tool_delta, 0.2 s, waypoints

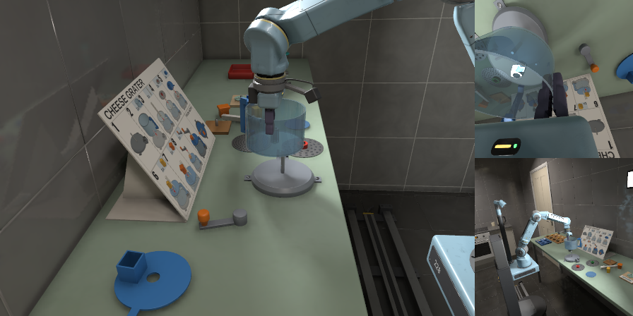R 58 343 742, 0 100 0, -25 0 -97, 3. Base. Camera 536, -2 49 87, 100 4 0

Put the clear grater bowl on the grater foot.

R487481498501500534497
